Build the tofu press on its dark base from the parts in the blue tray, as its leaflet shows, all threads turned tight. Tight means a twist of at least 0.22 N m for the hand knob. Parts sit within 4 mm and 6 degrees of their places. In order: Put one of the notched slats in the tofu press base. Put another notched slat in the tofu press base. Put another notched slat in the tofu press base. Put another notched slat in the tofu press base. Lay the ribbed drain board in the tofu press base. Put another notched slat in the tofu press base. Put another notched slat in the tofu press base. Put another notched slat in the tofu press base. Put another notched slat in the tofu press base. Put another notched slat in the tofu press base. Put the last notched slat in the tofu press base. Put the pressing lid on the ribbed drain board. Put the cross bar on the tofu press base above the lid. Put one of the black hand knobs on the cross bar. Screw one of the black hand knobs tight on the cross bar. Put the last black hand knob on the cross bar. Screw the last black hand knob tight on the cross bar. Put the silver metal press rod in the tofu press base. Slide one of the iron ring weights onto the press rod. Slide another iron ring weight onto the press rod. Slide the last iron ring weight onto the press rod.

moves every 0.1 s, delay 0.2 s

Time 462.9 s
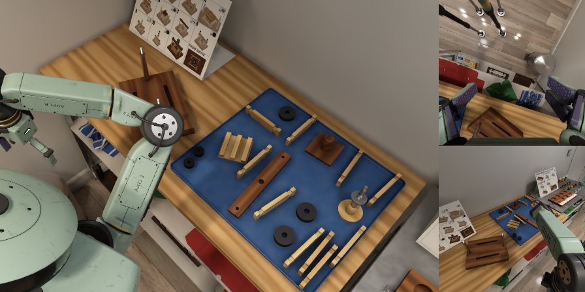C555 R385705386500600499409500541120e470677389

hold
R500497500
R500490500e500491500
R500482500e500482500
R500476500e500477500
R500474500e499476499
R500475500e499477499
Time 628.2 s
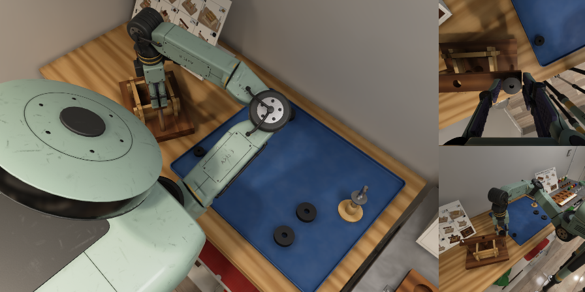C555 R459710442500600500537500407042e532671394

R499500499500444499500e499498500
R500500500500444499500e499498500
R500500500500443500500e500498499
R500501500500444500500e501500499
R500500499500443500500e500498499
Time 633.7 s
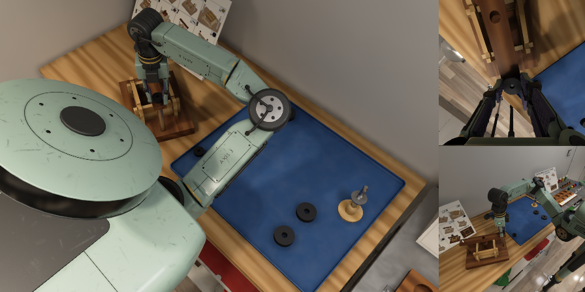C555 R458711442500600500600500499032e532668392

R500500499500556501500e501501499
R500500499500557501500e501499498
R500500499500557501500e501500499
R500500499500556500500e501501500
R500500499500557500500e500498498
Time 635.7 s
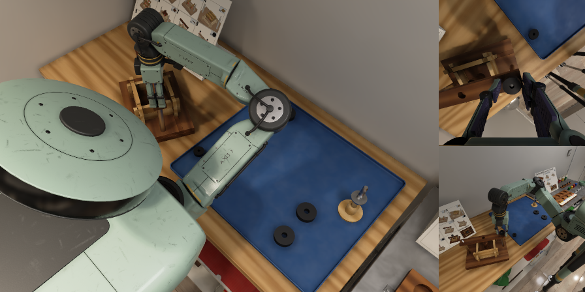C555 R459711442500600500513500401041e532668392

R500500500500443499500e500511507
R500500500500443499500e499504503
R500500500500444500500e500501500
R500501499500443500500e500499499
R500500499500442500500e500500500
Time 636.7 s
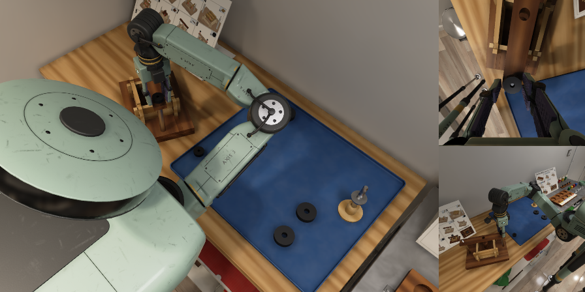C555 R459711442500600500582500557041e533677397

R501500500500443499500e500498499
R500500500500442500500e500503502
R500500500500443500500e500502501
R500500500500443500500e500502501
R501500500500444499500e499498500
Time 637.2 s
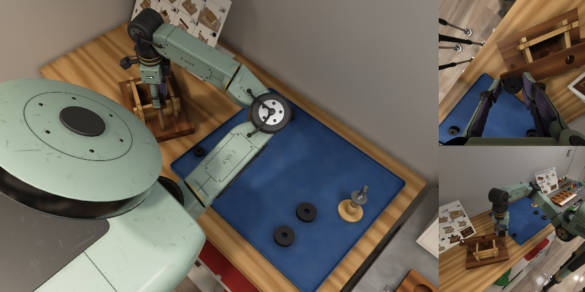C555 R459711442500600500494500600041e533676397

R500500500500443499500e499497499
R500500501500443499500e500500500
R500500501499444500500e500498499
R500500501499444500500e500499500
R500500500500444500500e500499499
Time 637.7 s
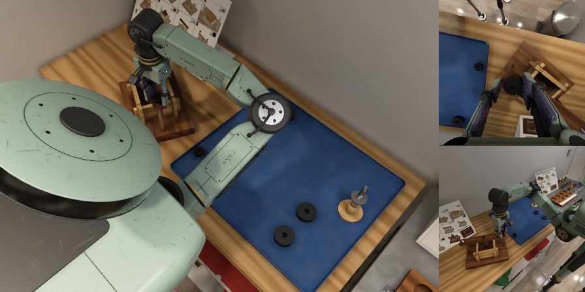C555 R459711442500600500412500547041e533677397

R500500500500443500500e500504502
R500500500500443499500e500502501
R500500501500448499500
R500500500500466500500
R500500500500486500500
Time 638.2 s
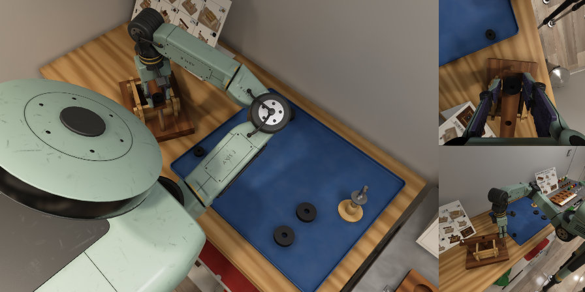C555 R459711442500600500413500451041e533677397

hold
hold
R500500500500501500486
hold
hold
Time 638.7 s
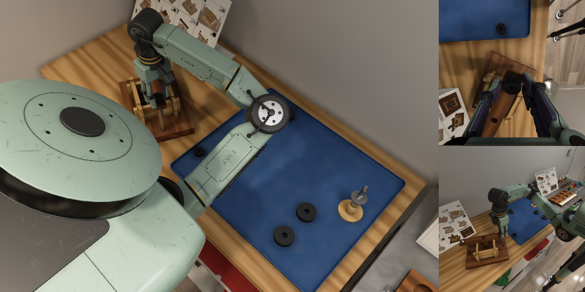C555 R459711442500600500426500433041e532680399

hold
hold
hold
R500500500500504500500
R500500500500523500500e501487492
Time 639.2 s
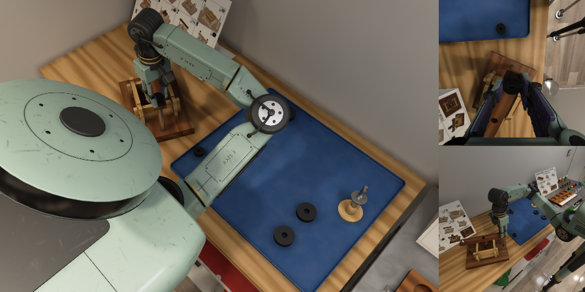C555 R459711442500600500425500434032e532680399

R500501500500543500500
R500501500500554500500
R501501500500558500500
R501501500500556500500e499483489
R501501500501557500500e500493495
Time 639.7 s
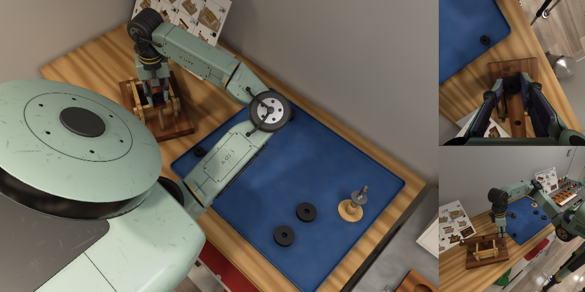C555 R459711442500600500401500489032e532673395

R501501500501557500500e501500499
R501501500501557500500e502503501
R501501500500557501500e501499498
R501501499500557501500e501501499
R501501499500558500500e500498498
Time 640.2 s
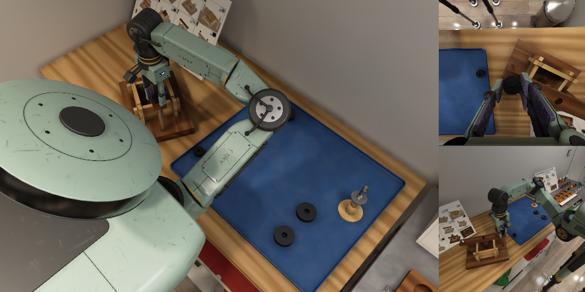C555 R458711442500600500438500579032e532668393

R501501499500557500500e500500500
R501501499500556500500e501501500
R501501499500556500500e501502501
R501501499500556500500e500502501
R501500499500556500500e500503501
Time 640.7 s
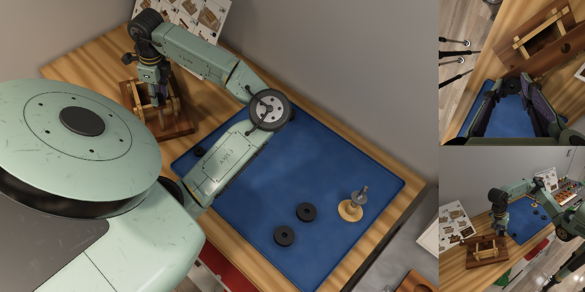C555 R458711442499600500536500593032e532668392

R501500499500557500500e500499499
R501500499500557500500e500500500
R500501499500557500500e500498499
R500501499499557500500e500500500
R500501499499557500500e500500500
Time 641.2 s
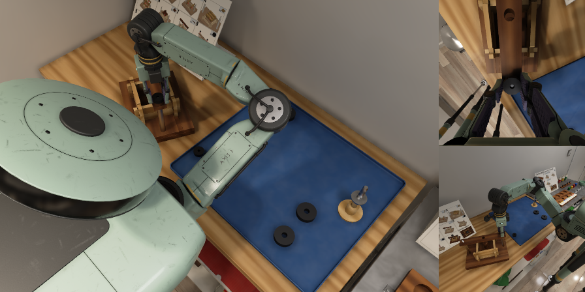C555 R458711443500600501598500519032e532668392

R500501499500556501500e501503501
R500501499500557501500e501503501
R500500499500557501500e501503501
R500500499500556501500e500499499
R500500499500556501500e500498498
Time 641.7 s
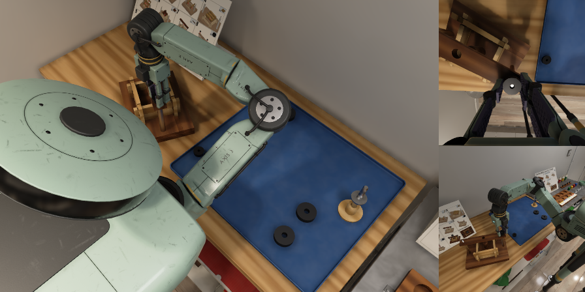C555 R459711443500600500567500426032e532668392

R500500499500557501500e500495496
R500500499500553500500
R500500499500534500500
hold
R500500500500502500500
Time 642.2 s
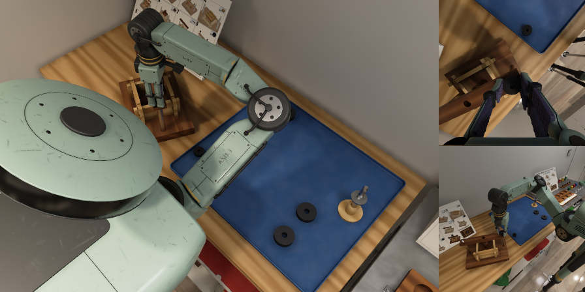C555 R459711442500600500477500403032e531665390

Re501503502
hold
hold
R500500500500500500510
R500500500500500500509
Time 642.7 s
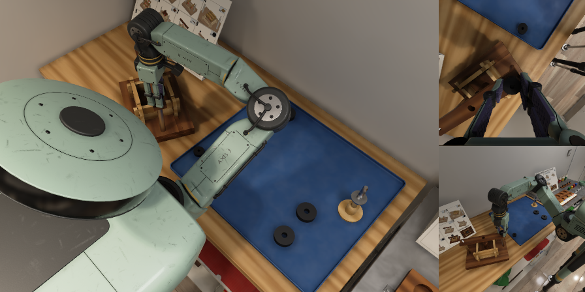C555 R459711442500600500472500404032e531664390

hold
hold
R500500500500496500500
R499500500500477500500
R499500500500457500500
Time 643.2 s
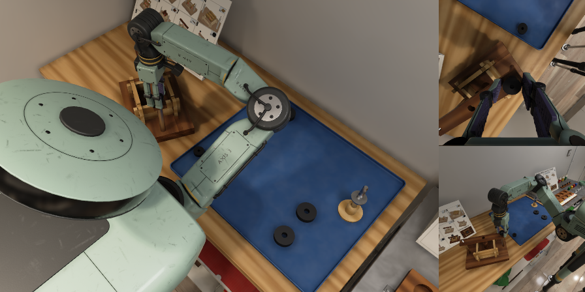C555 R459711442500600500472500404041e531664390

R500500500500445500500e504527516
R500500500500444500500
R500501499500442500500
R500501499500443499500e500510506
R500500500500443499500e499504503
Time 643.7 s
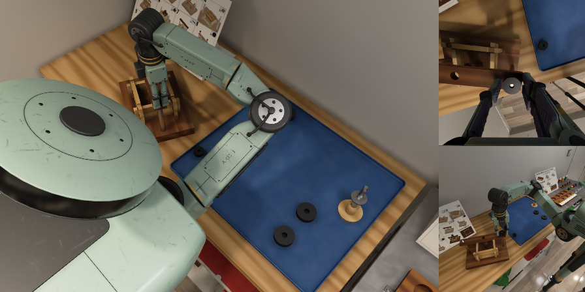C555 R459711442499600500551500414041e533674395

R499499500500445499500e499500501
R499500500500444500500e500499499
R500500499500443500500e501500499
R501500499500444500500e501498498
R500500500500443500500e500500500
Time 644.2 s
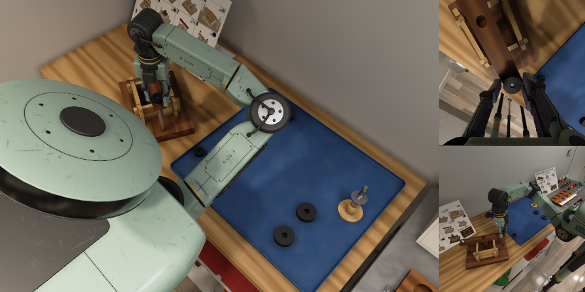C555 R458711442500600500600500499041e532676397

R500500500500443500500e499499500
R500500500500443500500e500498499
R501500500500444499500e501501500
R501500500500444499500e500502501
R500500500500444500500e499503502
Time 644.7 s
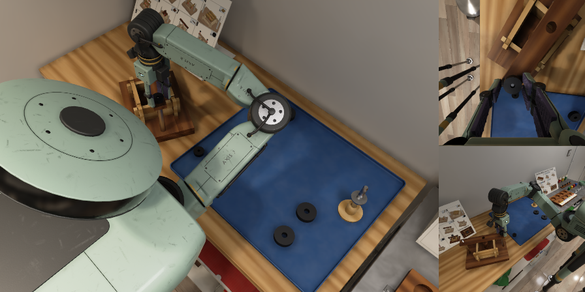C555 R459711442500600500553500585041e533676397

R500500500500444500500e500498499
R500500500500444500500e500500500
R501500500500444499500e500500500
R500500501500442499500e500498499
R500500501500443499500e500499500
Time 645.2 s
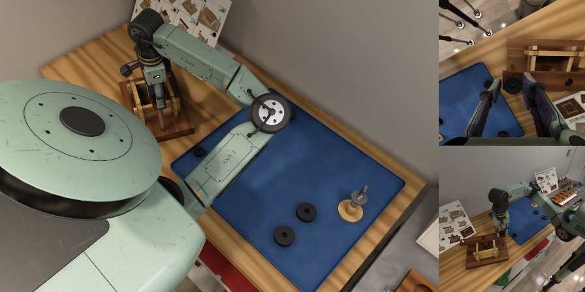C555 R459711442500600500466500594041e533677397

R500500500499444500500e500497498
R500500500499443500500e500504502
R500500500500445500500e500501500
R500500501500443500500e500501501
R500500500500443499500e499498500
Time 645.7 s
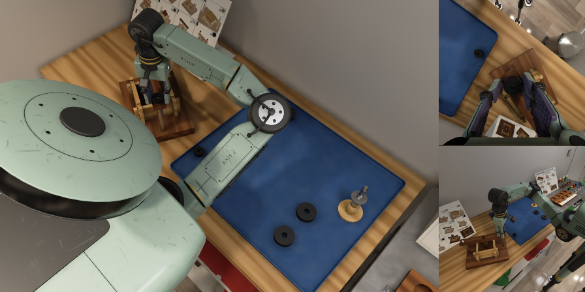C555 R459711442500600500400500508041e533677397

R500500500500447500500
R500501500500466500500
R500500501500486500500
hold
hold
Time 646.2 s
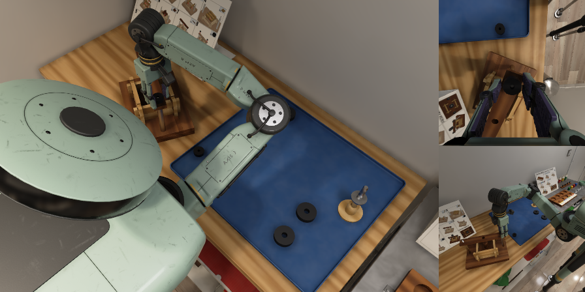C555 R459711442500600500425500434041e533679398

R500500500500500500486
hold
hold
hold
hold
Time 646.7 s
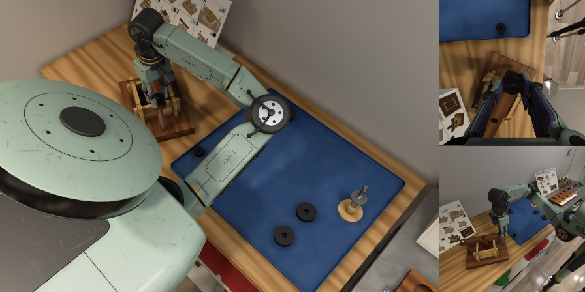C555 R459711442500600500426500433034e532680399

hold
R500500500500504500500
R500501500500523500500e501487492
R501501499500544500500
R501501499500554500500
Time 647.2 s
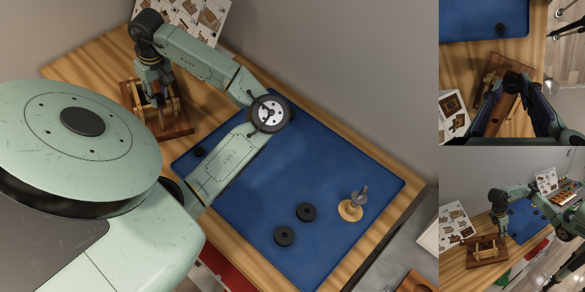C555 R459711442500600500422500437032e532679399

R501501499500556500500
R501501499500557500500e499487492
R501501499500556500500e500494496
R501501499500556500500e500499499
R501501499500558500500e501501500
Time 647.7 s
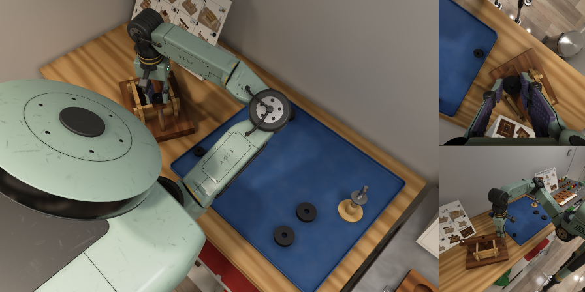C555 R459711442500600500402500520032e532669393

R501501499500558500500e501499498
R501501499500557500500e501500499
R501501499500557500500e501499498
R501501499500557500500e501500499
R501501499501557500500e502501499
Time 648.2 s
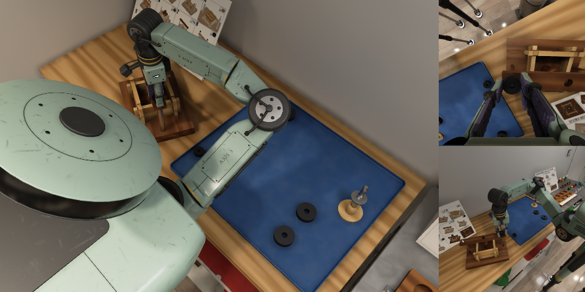C555 R459711442500600500475500597032e532668392

R501501499501557500500e502502500
R500501499500557500500e502503500
R500501499500557500500e501503501
R500501499500557500500e501499498
R500501499500556500500e502501499
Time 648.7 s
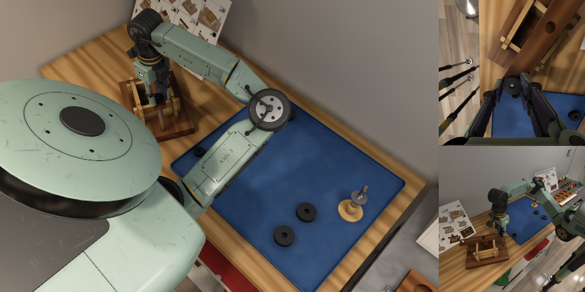C555 R458711442500600500562500578032e532668392

R500501499500557501500e501499498
R500501499500557501500e501500499
R500501499500557500500e501502500
R500501499500557501500e501503501
R500501499500556501500e501503501
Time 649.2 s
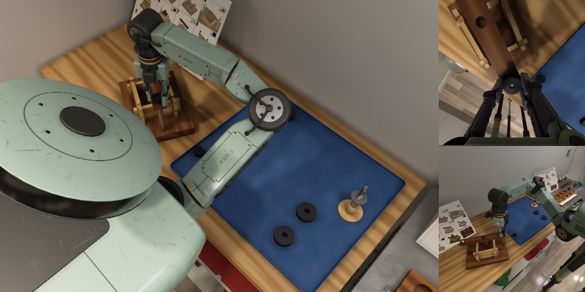C555 R458711442500600500598500478032e532667392

R500501499500557501500e502504501
R500501499500556501500e501500499
R500501500500556501500e500498498
R500501499500558500500e500495496
R500501499501553500500
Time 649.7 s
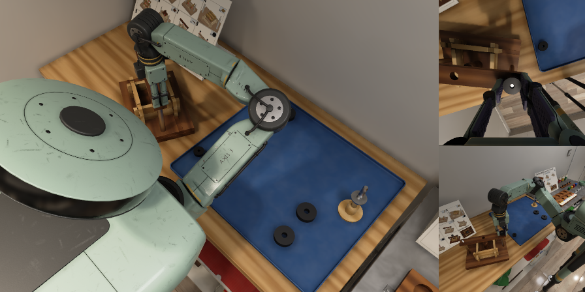C555 R459711442500600500533500405032e532668392

R500501499501533500500
R500501500500513500500
hold
hold
R500501500500500500510
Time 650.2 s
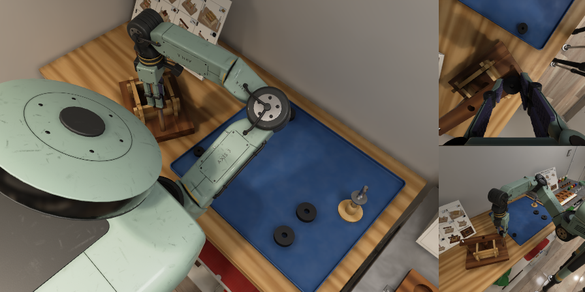C555 R459711442500600500472500404032e531663389

R500501500500500500509
hold
R500499500500499500500
R500499500500496500500
R500500500500477500500e503514508
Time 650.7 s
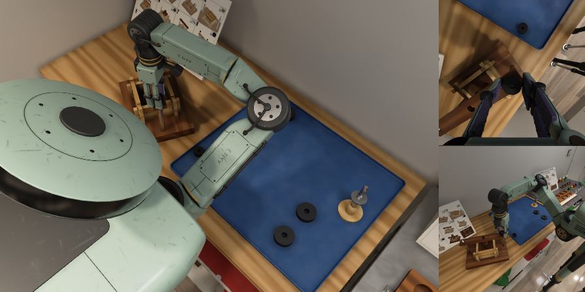C555 R459711442500600500472500404041e531663389

R500500500500456500500
R500500500500445500500
R499500500500444500500e502526516
R499500499500443499500
R500501500500442499500e500513508
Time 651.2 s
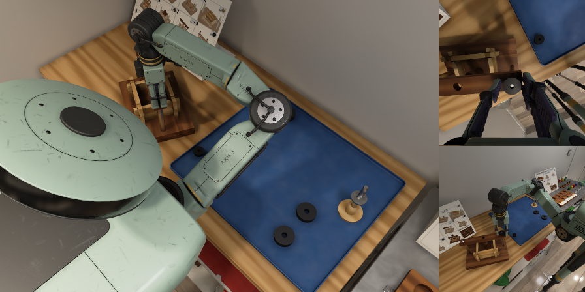C555 R459711442500600500523500403041e532671393

R500500500500444499500e500503502
R500500499500443500500e500499499
R499500499500444500500e500497498
R500500500500444499500e500500500
R500500500500443499500e500498499
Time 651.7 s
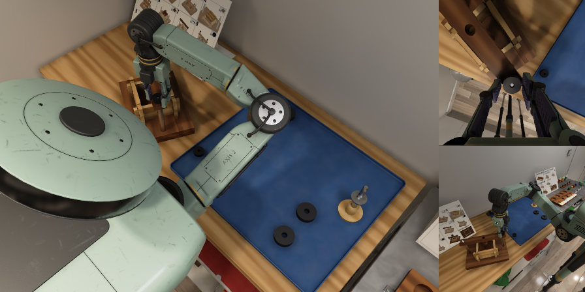C555 R459711442500600500598500479041e533677397

R500500500499443500500e500500500
R501500500499444500500e500499499
R501500500500444500500e500502501
R500500500500443500500e501502500
R500500499500443500500e500499500
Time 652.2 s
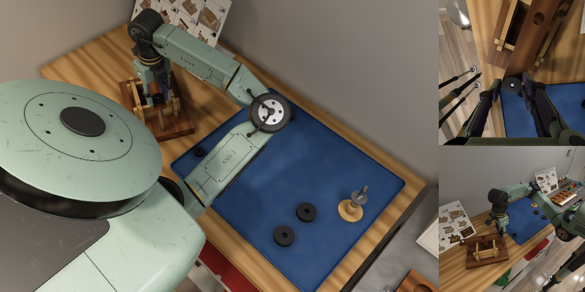C555 R459711442500600499569500572041e532676397

R500500500500443499500e501501500
R501500500500443499500e500498499
R500500500500443500500e500500500
R500500500500442500500e500498499
R500500500500444500500e500497498
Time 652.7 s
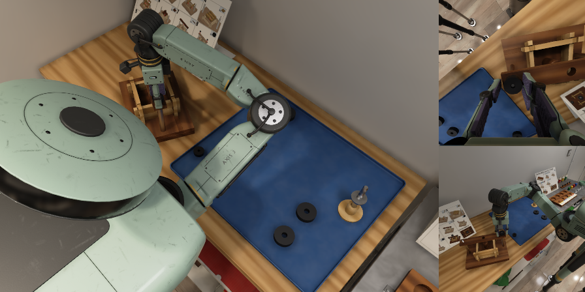C555 R459711442500600500474500597041e533677397

R501500501500444499500e500501500
R501500501500444500500e500502501
R500500501500444500500e500503502
R500500500500444499500e499498500
R499500500500443499500e499502502
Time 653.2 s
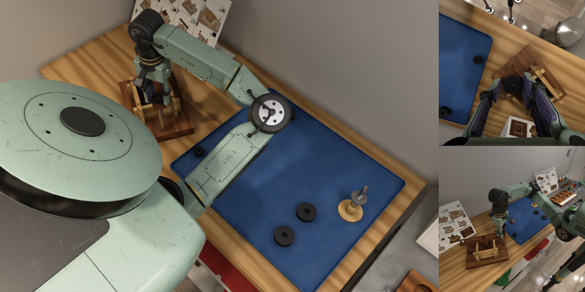C555 R459711442500600500404500529041e533677397

R500500500500442499500e499499500
R500500501500447500500e500504502
R500500500500467500500
R499500500499487500500
hold
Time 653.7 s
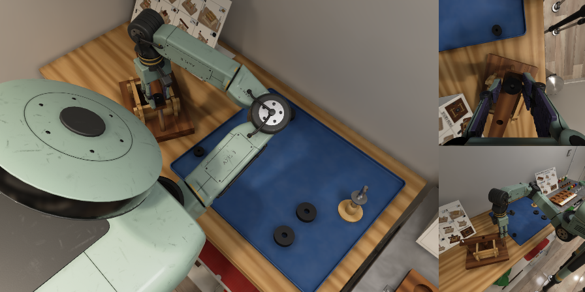C555 R459711442500600501422500437041e533677397

R500500500500500500500
hold
R501500500500500500480
R500500500
hold
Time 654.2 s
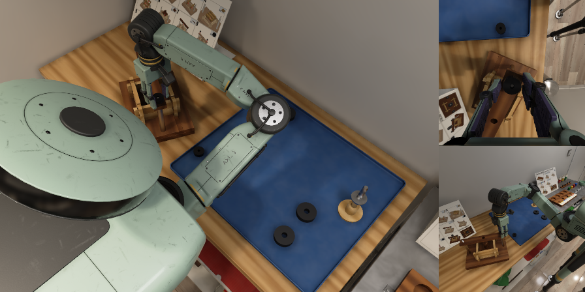C555 R459711442500600500425500433041e533679398

hold
hold
hold
R500500500500504500500
R500501500500523500500
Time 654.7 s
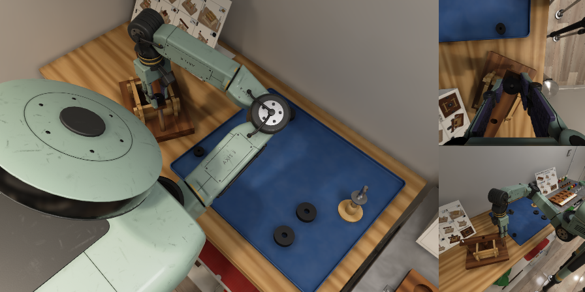C555 R459711442500600500425500433032e532679398

R500501500500544500500
R501501500500556500500
R501501500500558500500
R501501500500558500500e499485490
R501501500501557500500e500492494
